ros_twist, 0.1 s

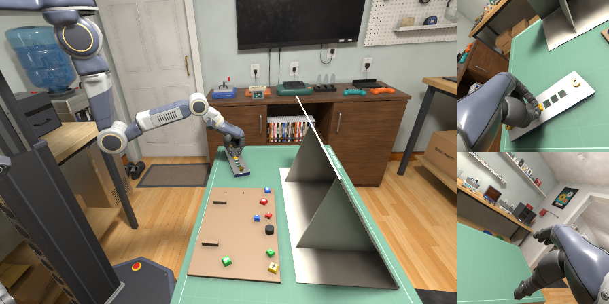R 486 -236 249, 64 -5 -77, 77 -5 64, 96, tips 15 -12 123, 21 106 124, 4 106 125, -13 107 122, -28 104 102. L 409 440 35, 0 0 -100, -81 -58 0, 0, tips 15 -38 124, 16 -55 125, 7 -44 72, -10 -40 64, -21 -39 58. Base. Camera 734 -234 471, -40 77 -49, 90 43 -7

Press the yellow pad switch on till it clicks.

right_twist: {linear: {x: -0.003, y: -0.001, z: 0.001}, angular: {x: 0.00, y: 0.00, z: 0.00}}
right_gripper: {position: 0.096}
right_thumb: {thumb_x: 0.000, thumb_y: 0.000, thumb_z: 0.000}
right_index: {index_x: 0.000, index_y: 0.000, index_z: 0.000}
right_middle: {middle_x: 0.000, middle_y: 0.000, middle_z: 0.000}
right_ring: {ring_x: 0.000, ring_y: 0.000, ring_z: 0.000}
right_little: {little_x: 0.000, little_y: 0.000, little_z: 0.000}
left_twist: {linear: {x: -0.005, y: -0.010, z: 0.050}, angular: {x: 0.00, y: 0.00, z: 0.00}}
left_gripper: {position: 0.000}
left_thumb: {thumb_x: -0.004, thumb_y: -0.011, thumb_z: -0.006}
left_index: {index_x: 0.004, index_y: 0.017, index_z: -0.013}
left_middle: {middle_x: 0.000, middle_y: 0.000, middle_z: -0.012}
left_ring: {ring_x: 0.000, ring_y: 0.000, ring_z: -0.012}
left_little: {little_x: 0.000, little_y: -0.010, little_z: -0.008}
cmd_vel: {linear: {x: 0.000, y: 0.000}, angular: {z: 0.00}}
